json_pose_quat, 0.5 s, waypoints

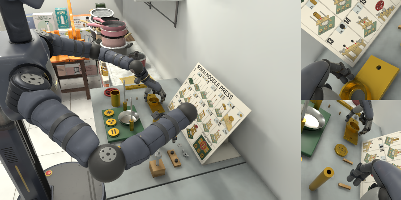R 557 -267 92, 0 0 -100, 29 96 0, 62, tips 15 8 125, 24 85 126, 6 85 126, -10 40 66, -21 39 60. L 599 67 31, -1 0 -100, -91 41 1, 73, tips 15 -3 124, 24 -91 125, 7 -91 125, -10 -40 66, -21 -39 60. Base. Camera 224 -850 726, 29 76 -57, 94 -34 4
{"right": {"position": [0.557, -0.267, 0.092], "rotation": [0.001, 0.148, 0.989, 0.001], "gripper": 0.062, "thumb": [0.015, 0.008, 0.125], "index": [0.024, 0.085, 0.126], "middle": [0.006, 0.085, 0.126], "ring": [-0.010, 0.040, 0.066], "little": [-0.021, 0.039, 0.060]}, "left": {"position": [0.599, 0.067, 0.031], "rotation": [0.002, 0.542, -0.841, -0.003], "gripper": 0.073, "thumb": [0.015, -0.003, 0.124], "index": [0.024, -0.091, 0.125], "middle": [0.007, -0.091, 0.125], "ring": [-0.010, -0.040, 0.066], "little": [-0.021, -0.039, 0.060]}, "base": [0.000, 0.000, 0.000]}

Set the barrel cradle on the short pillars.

{"right": {"position": [0.557, -0.266, 0.092], "thumb": [0.016, 0.009, 0.125], "middle": [0.006, 0.086, 0.126]}, "left": {"position": [0.599, 0.067, 0.032], "rotation": [-0.002, 0.542, -0.841, 0.003], "gripper": 0.056, "thumb": [0.015, -0.011, 0.124], "index": [0.024, -0.081, 0.125], "middle": [0.007, -0.082, 0.125], "ring": [-0.010, -0.040, 0.065]}, "base": [0.000, 0.000, 0.001]}
